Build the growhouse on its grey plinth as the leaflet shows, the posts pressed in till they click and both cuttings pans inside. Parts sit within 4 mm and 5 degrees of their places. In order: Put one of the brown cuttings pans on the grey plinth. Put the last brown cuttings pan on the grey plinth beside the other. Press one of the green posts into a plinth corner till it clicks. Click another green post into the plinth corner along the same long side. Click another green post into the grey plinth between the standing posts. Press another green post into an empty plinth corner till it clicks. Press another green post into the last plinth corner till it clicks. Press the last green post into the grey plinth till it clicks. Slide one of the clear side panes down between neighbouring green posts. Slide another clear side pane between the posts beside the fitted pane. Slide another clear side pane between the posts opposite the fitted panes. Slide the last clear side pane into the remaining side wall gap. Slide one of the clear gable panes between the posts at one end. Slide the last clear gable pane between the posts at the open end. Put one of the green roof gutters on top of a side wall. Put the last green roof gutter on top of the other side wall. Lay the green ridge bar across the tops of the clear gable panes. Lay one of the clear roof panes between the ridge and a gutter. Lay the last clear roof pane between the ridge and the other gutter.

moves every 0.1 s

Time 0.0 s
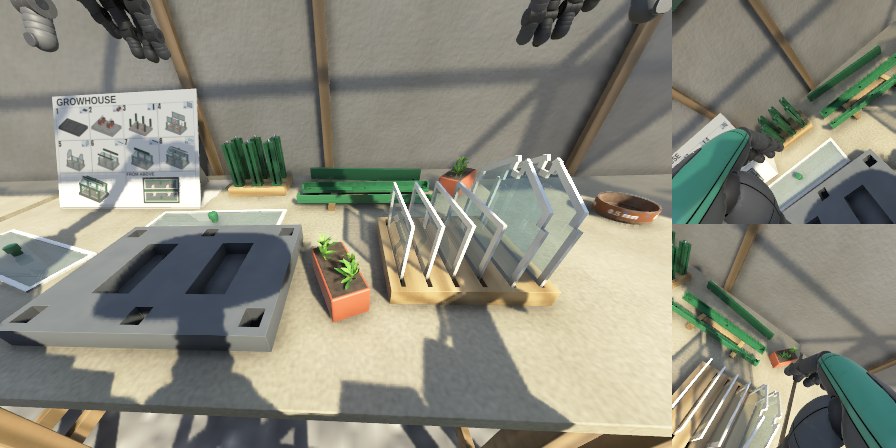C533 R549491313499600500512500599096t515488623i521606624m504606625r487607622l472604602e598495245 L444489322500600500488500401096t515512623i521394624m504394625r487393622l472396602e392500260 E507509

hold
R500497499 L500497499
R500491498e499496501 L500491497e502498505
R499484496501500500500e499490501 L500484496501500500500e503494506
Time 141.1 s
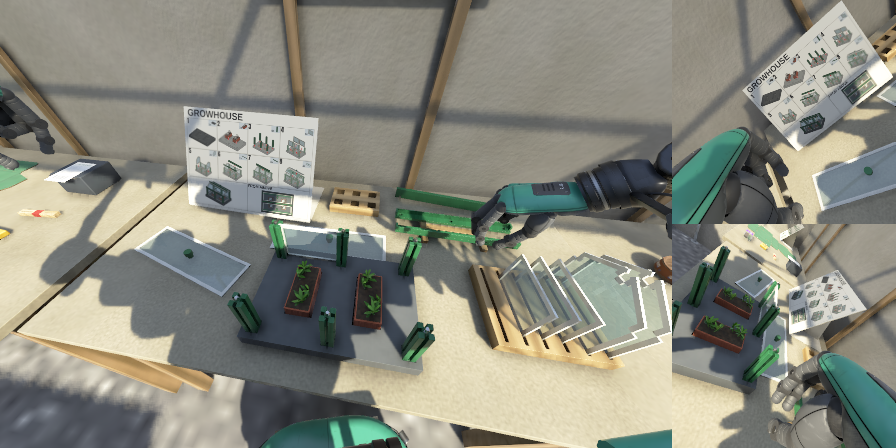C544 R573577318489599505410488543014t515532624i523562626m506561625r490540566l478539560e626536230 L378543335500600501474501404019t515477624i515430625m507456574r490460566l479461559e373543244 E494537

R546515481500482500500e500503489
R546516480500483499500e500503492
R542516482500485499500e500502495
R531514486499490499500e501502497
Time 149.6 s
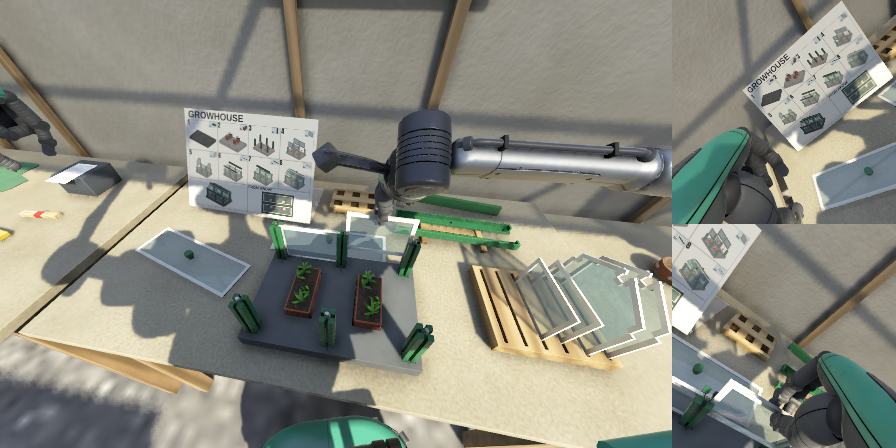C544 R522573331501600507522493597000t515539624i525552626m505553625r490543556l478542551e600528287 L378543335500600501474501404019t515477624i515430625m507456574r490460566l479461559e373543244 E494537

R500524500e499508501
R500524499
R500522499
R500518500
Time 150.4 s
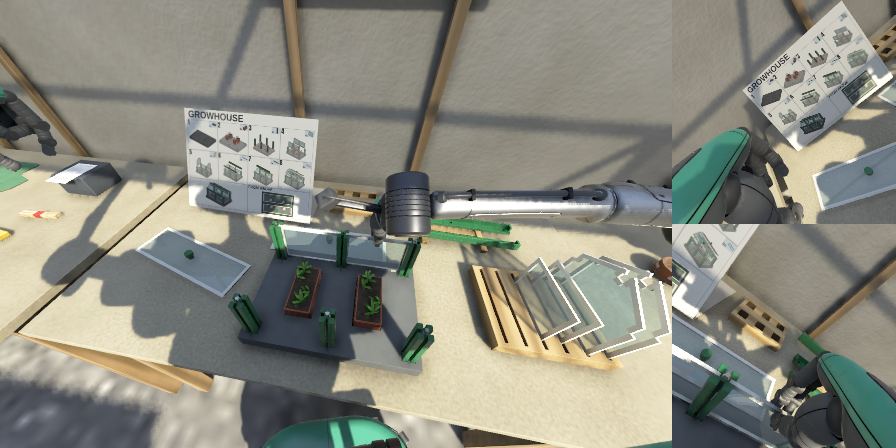C544 R522588331501600507522493597000t515539624i522552626m505553625r490543556l478542551e600534288 L378543335500600501474501404019t515477624i515430625m507456574r490460566l479461559e373543244 E494537

Ri499488495
R500500500
Rt503516495i499491497m500494497
Rt501505498i498497499m500498499
Rt499500500i497501500m500501500
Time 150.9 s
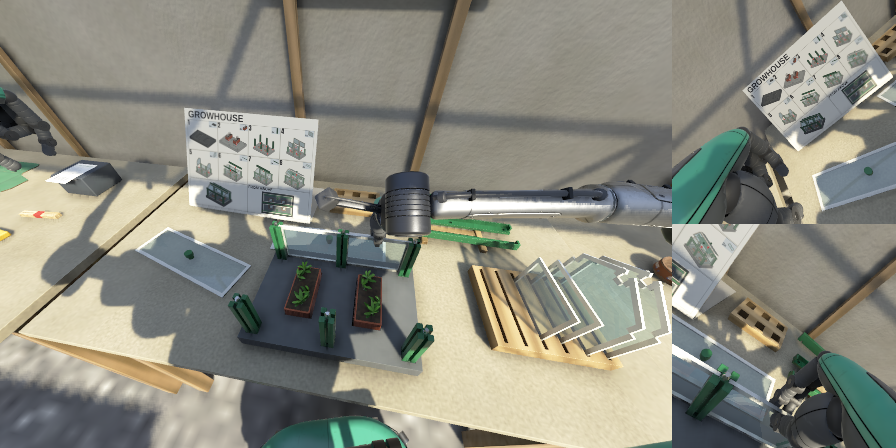C544 R522587331501600507522493597000t515538624i524552626m505553625r490543556l478542551e600534288 L378543335500600501474501404019t515477624i515430625m507456574r490460566l479461559e373543244 E494537

Rt500499500i498501500m500501500
Rt500499500i499502500m500502500
Rt500498500i499502500m500502500
Rt500494500i500508500m500505500r500499501l500499501
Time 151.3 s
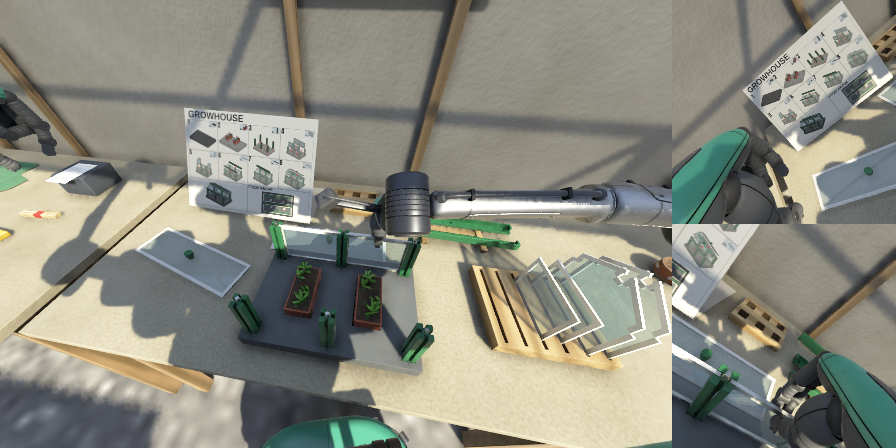C544 R522588331501600507522493597004t514536624i522554626m505556625r490543556l478542551e600534288 L378543335500600501474501404019t515477624i515430625m507456574r490460566l479461559e373543244 E494537

Ri501508499m500505500r500500503
Rt501498500i502505499m501504500r500499504l501498505
Rt501500500r500497504l501499504
R501499500m501501500r500498506l501499506
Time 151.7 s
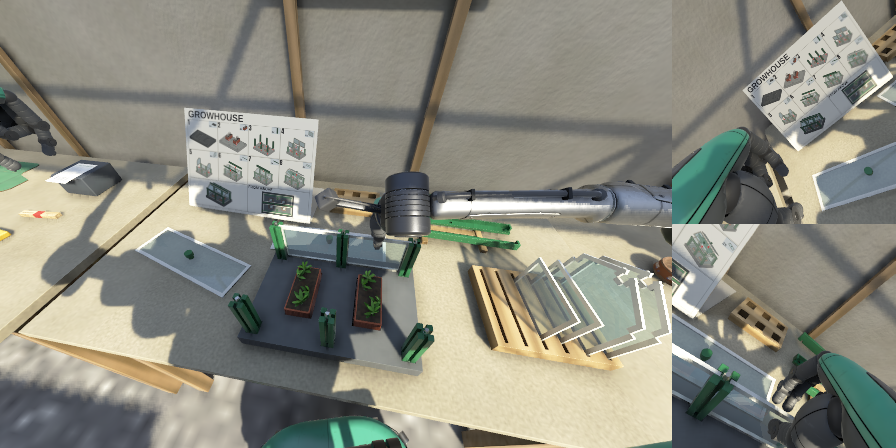C544 R522588331501600507522493597014t515532625i523561625m506561625r490541560l478540555e600534288 L378543335500600501474501404019t515477624i515430625m507456574r490460566l479461559e373543244 E494537

R501491500
R502482499l500499503
R514476499500495500500r500500502
R527474500500489500500l500500501
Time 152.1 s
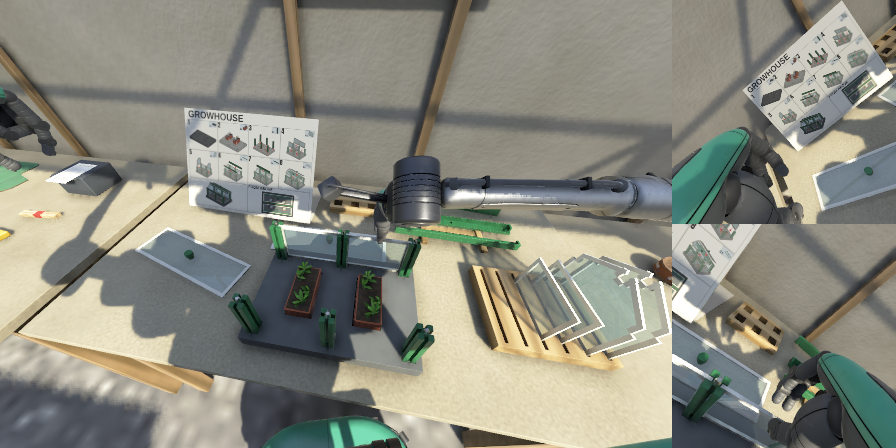C544 R525581331501600507519493598014t515532625i523561625m506561625r490540565l478539559e603532285 L378544335500600501474501404019t515477624i515430625m507456574r490460566l479461559e373543244 E494537

R535474500501485500500
R538476499501483500500
R537479498501481500500
R534482497500481500500
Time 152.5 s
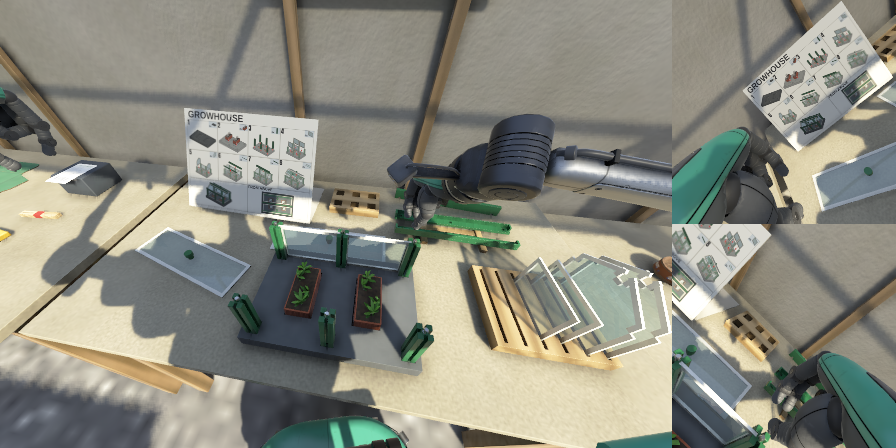C544 R539571331499600508495492600014t515532625i523561625m506561625r490540566l478539559e618531264 L378543335500600501474501404019t515477624i515430625m507456574r490460566l479461559e373543244 E494537

R533485497500482500500
R533487496500482500500
R533491495501481500500
R532493494501481500500
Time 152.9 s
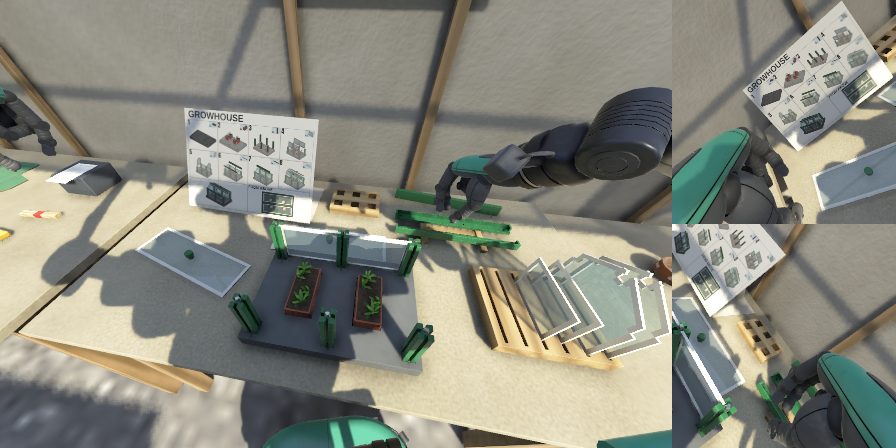C544 R553566329497600508468491594014t515532625i523561625m506561625r490540566l478539559e625532244 L378543335500600501474501404019t515477624i515430625m507456574r490460566l479461559e373543244 E494537

R532497492500481500500
R531500491500481500500e503507470
R531503490500481500500e502509474
R530505489500481500500
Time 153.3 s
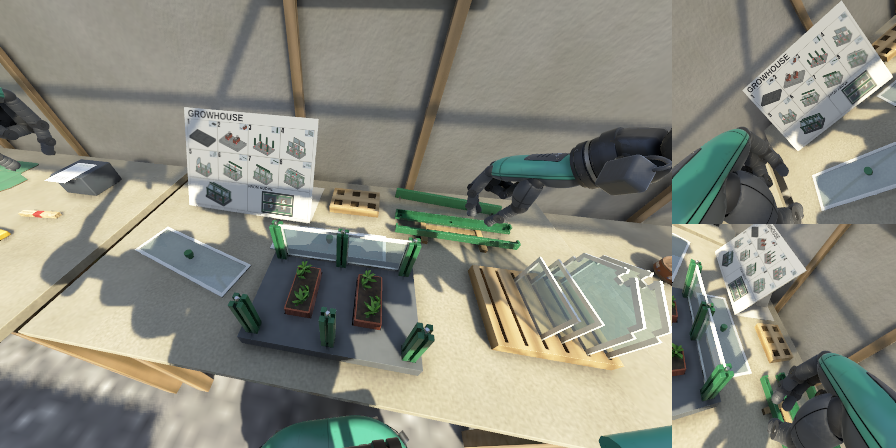C544 R567565325494600507444491582014t515532625i523561625m506561625r490540566l478539559e626535231 L378543335500600501474501404019t515477624i515430625m507456574r490460566l479461559e373543244 E494537

R529507488501482500500
R529511487500482500500
R528512487500481500500
R528513488500481500500
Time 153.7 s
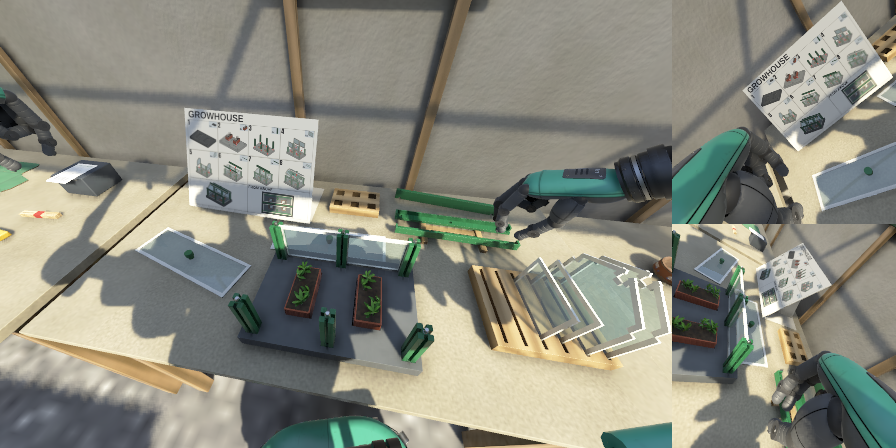C544 R579570319492599506424490564014t515532625i523561625m506561625r490540566l478539559e625537224 L378543335500600501474501404019t515477624i515430625m507456574r490460566l479461559e373543244 E494537

R529514488500481500500
R530515487500481500500
R530517486500481500500
R531519485500481500500e501503501
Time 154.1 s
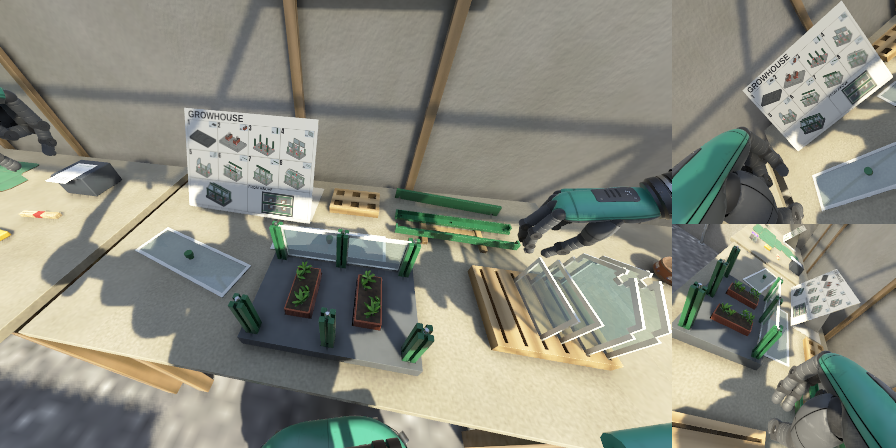C544 R591576313489599504409489541014t515532625i523561625m506561625r490540566l478539559e625538222 L378543335500600501474501404019t515477624i515430625m507456574r490460566l479461559e373543244 E494537

R533521485500482500500e501503503
R533521485500483500500e501502504
R526519488500487499500e501500504
R517515492500492499500e501499503
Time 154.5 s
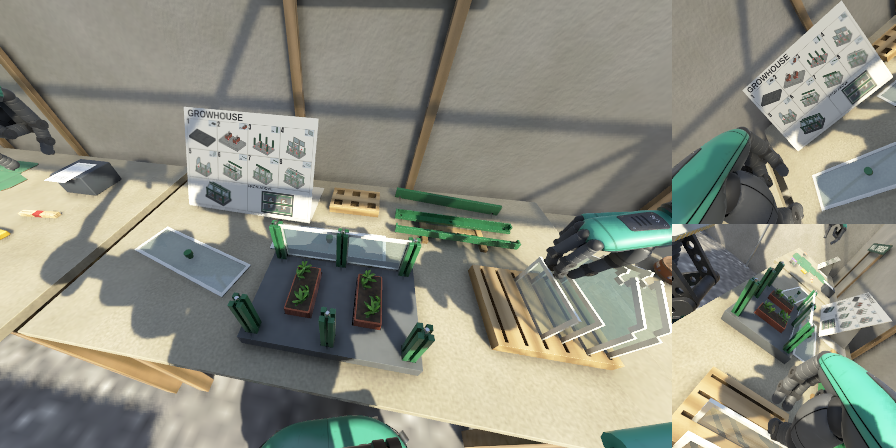C544 R604584307488599502402488518014t515532625i523561625m506561625r490540566l478539559e625538223 L378543335500600501474501404019t515477624i515430625m507456574r490460566l479461559e373543244 E494537

R508508496500496500500e501499502
Re500500501
R500500500
hold
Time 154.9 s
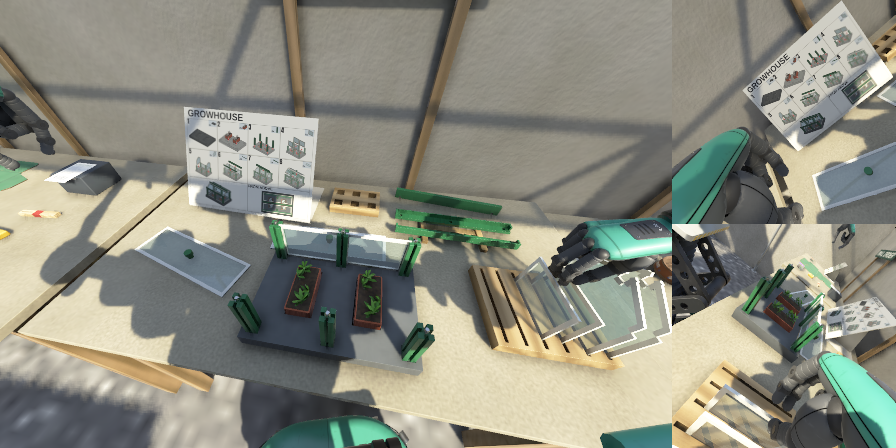C544 R606587306488599502402488515014t515532625i523561625m506561625r490540566l478539559e625538224 L378543335500600501474501404019t515477624i515430625m507456574r490460566l479461559e373543244 E494537

R500501500500500499500
R500507500
R500513500
R499516500
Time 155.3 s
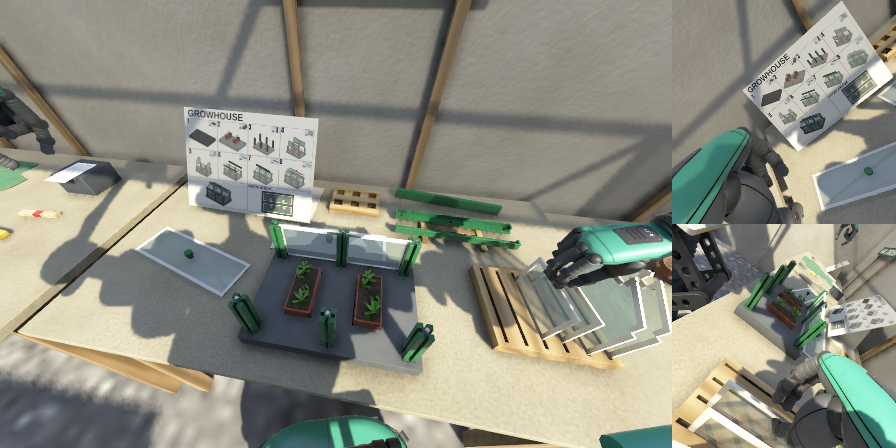C544 R606591306489599501402489515014t515532625i523561625m506561625r490540566l478539559e625538224 L378543335500600501474501404019t515477624i515430625m507456574r490460566l479461559e373543244 E494537

R499515500
R500510500
R500503500
hold
Rt500503500i500498500m500497500
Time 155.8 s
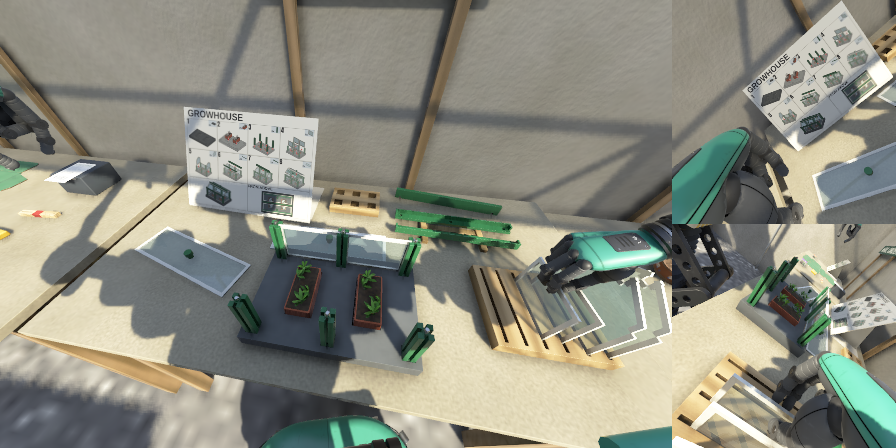C544 R606594306489599501402489515014t515532625i523561625m506561625r490540566l478539559e625538224 L378543335500600501474501404019t515477624i515430625m507456574r490460566l479461559e373543244 E494537

Rt500506500i500496500m500495500
Ri500496500m500495500
Rt500505500i500495500m500495500
Rt500505500i500495500m500495500
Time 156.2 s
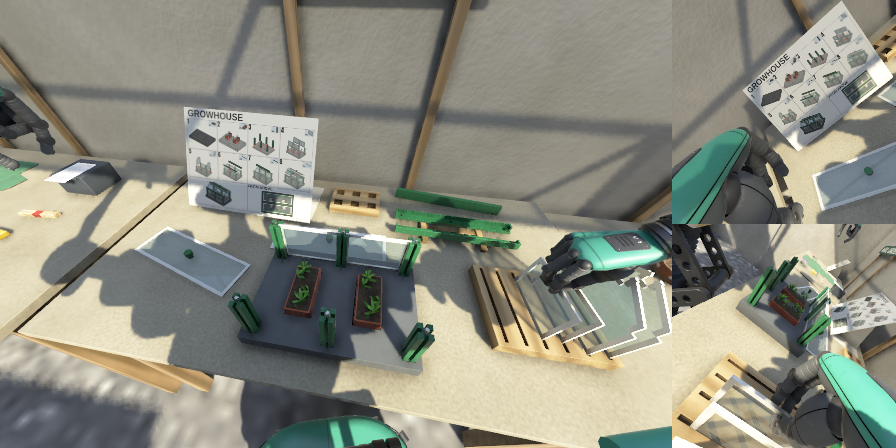C544 R606594306489599502402489515004t515538625i523557625m506556626r490540566l478539559e625538224 L378543335500600501474501404019t515477624i515430625m507456574r490460566l479461559e373543244 E494537

Rt500505500i500495500m500495500
Rt500503499i500499500m500499499
Rt501510496i499497498m499496497r500500499l501500499
Rt502518493i498493497m499493496r500500497l501500497
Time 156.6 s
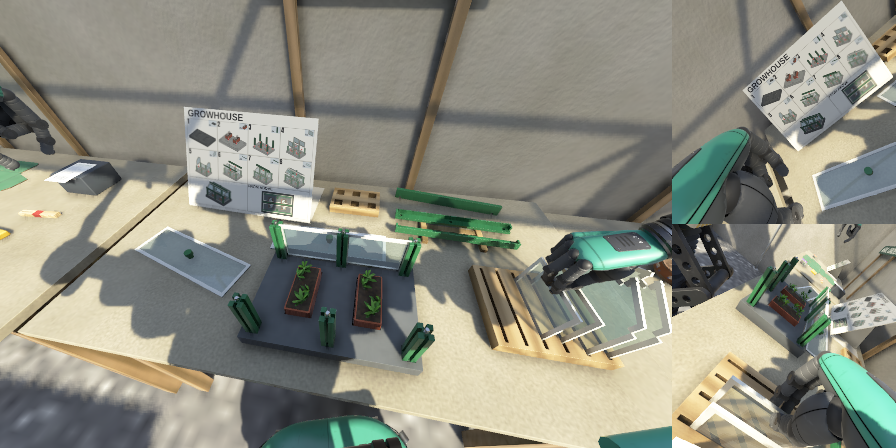C544 R606594306489599502402489515001t515539625i524555626m506554626r490540566l478539559e625538224 L378543335500600501474501404019t515477624i515430625m507456574r490460566l479461559e373543244 E494537

Rt502522491i498490496m499490495
Rt502520492r500500497l501500497
Rm499490495r500500497l501501498
Rl501501498
Rr500500497l500500498
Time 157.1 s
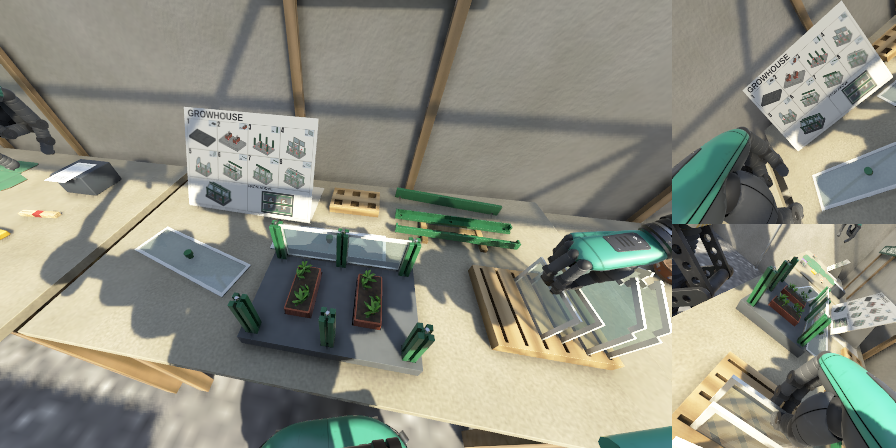C544 R606594306489599502402489515000t515540624i524554625m506554625r490540560l479540554e625538224 L378543335500600501474501404019t515477624i515430625m507456574r490460566l479461559e373543244 E494537

hold
R500498500r500501497l500500498
R500491500
R500483500
R494478499499499499500r500501498l500501499
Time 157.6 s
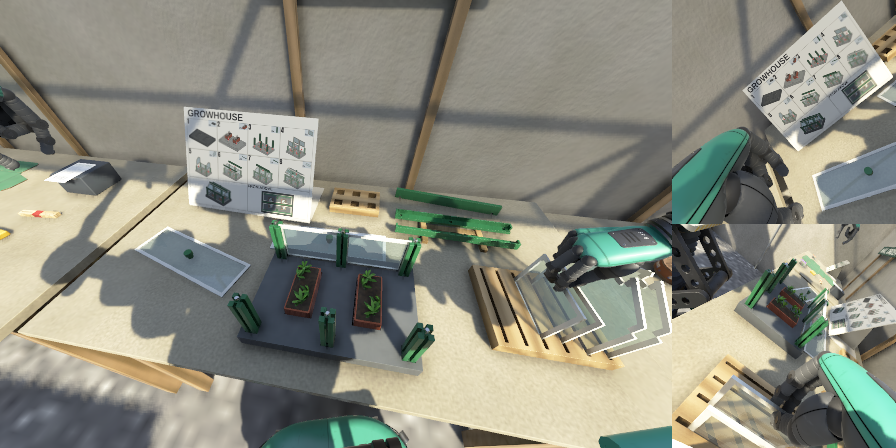C544 R606590306489599502402489515000t515540624i524554625m506554625r490541558l479540553e625538224 L378543335500600501474501404019t515477624i515430625m507456574r490460566l479461559e373543244 E494537

R485475498499497499500
R471474497499492500500
R458475496499489500500r499502499l500501499
R451477496499486500500
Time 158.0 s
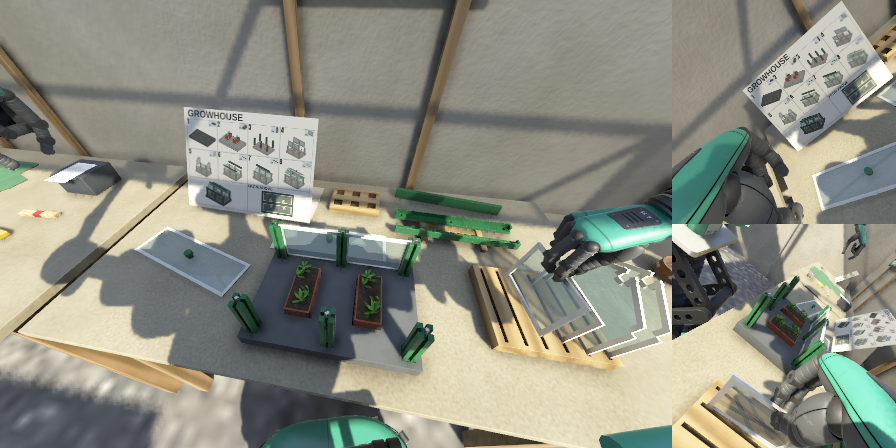C544 R595580305490599499401490505000t515540624i524554625m506554625r490542556l478541551e626537226 L378543335500600501474501404019t515477624i515430625m507456574r490460566l479461559e373543244 E494537

R450477496499484500500
R450477496499483500500
R451478496499482500500
R453478496499482500500
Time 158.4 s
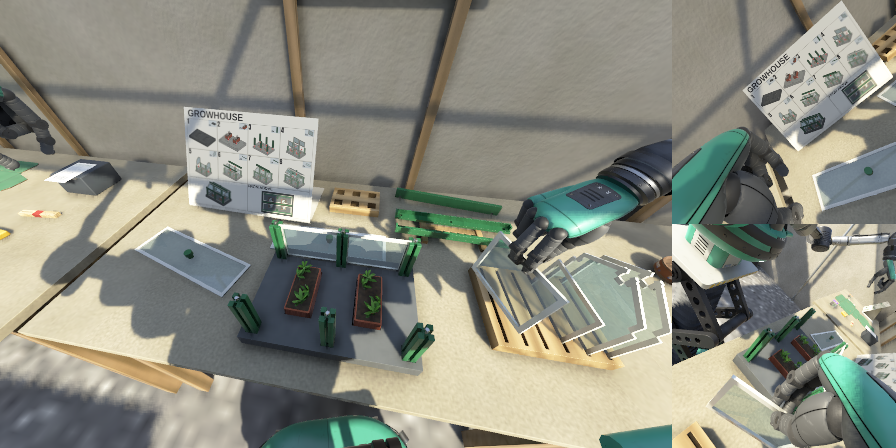C544 R574570303492600496402491480000t515540624i524554625m506554625r490543556l478542551e626535236 L378543335500600501474501404019t515477624i515430625m507456574r490460566l479461559e373543244 E494537

R454478496499482500500
R455479496498482500500
R456480496498482500500e489486542
R457480496499481500500e486482541 Le500499500
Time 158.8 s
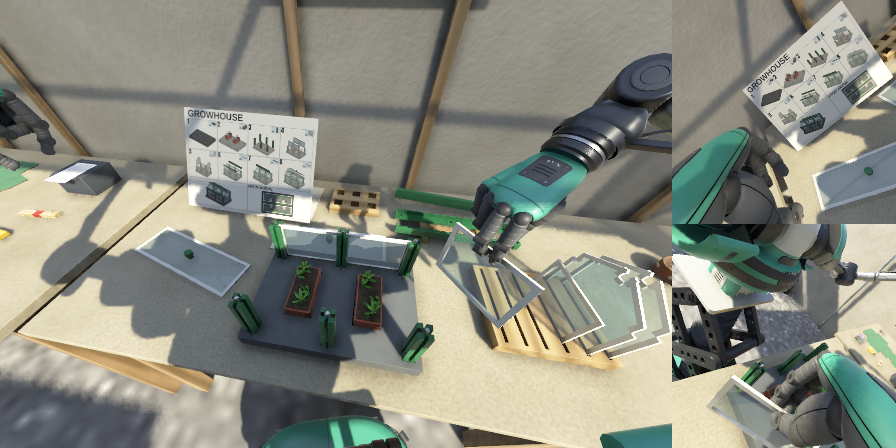C544 R554562302494599491411491455000t515540624i524554625m506554625r490543556l478542551e623531253 L378544335500600501474501404019t515477624i515430625m507456574r490460566l479461559e373543244 E494537

R457481496500481500500
R457482496499482499500
R456482497499482499500
R456485496500482500500
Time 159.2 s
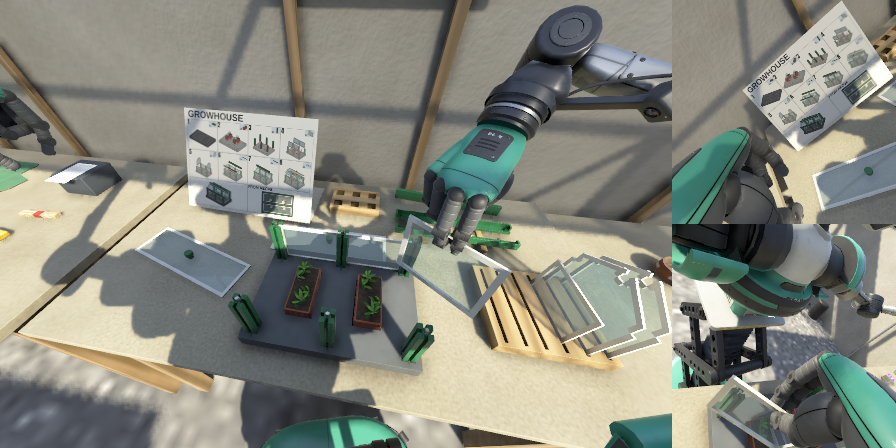C544 R536554300498599489427492432000t515540624i524554625m506554625r490543556l478542551e613523272 L378543335500600501474501404019t515477624i515430625m507456574r490460566l479461559e373543244 E494537

R455486495500482500500e466483537
R453489494500482499500e460483537
R451492494500482499500e453484536
R448497493499482500500e449490534
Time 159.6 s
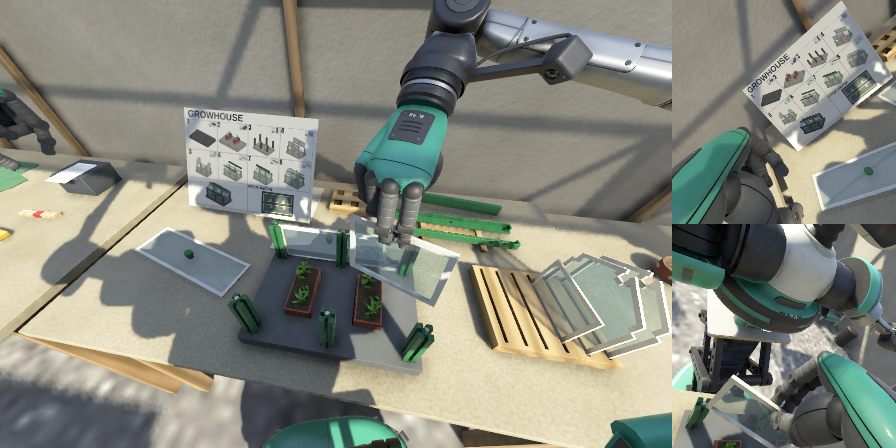C544 R516549298503599489448492415000t515540624i524554625m506554625r490543556l478542551e596516289 L378543335500600501474501404019t515477624i515430625m507456574r490460566l479461559e373543244 E494537

R447500493500482500500e446493530
R446503492500483500500e441495526
R446506491500484499500e439496520
R448509492501486499500e440500514
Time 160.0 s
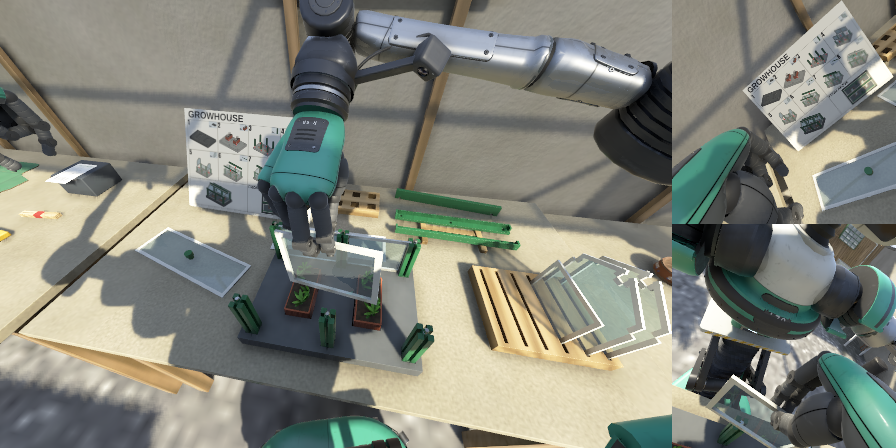C544 R493550295507599489471492405000t515540624i524554625m506554625r490543556l478542551e571513300 L378543335500600501474501404019t515477624i515430625m507456574r490460566l479461559e373543244 E494537

R453510493501488500500i498490495e446502509
R464510494500491501500e460503504
R477509496500495501500
R490505499
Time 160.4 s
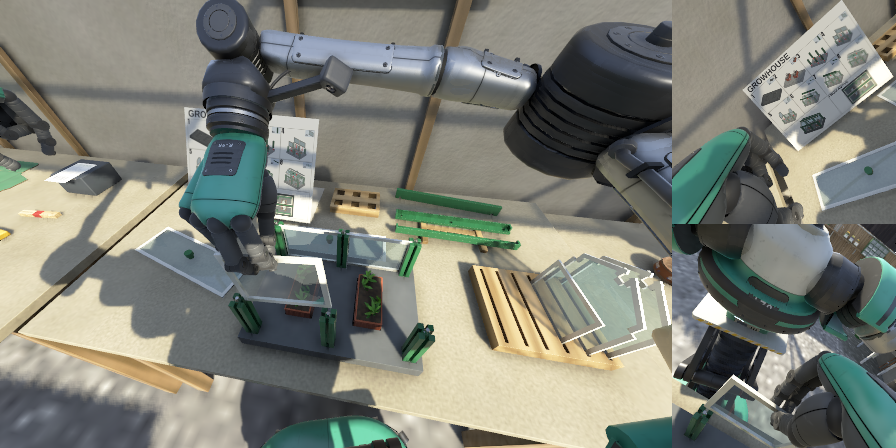C544 R477554293508599491484492402000t515540624i524554625m506554625r490543556l478542551e552515303 L378543335500600501474501404019t515477624i515430625m507456574r490460566l479461559e373543244 E494537

R498502500501500500500
hold
hold
R499499500502501502500
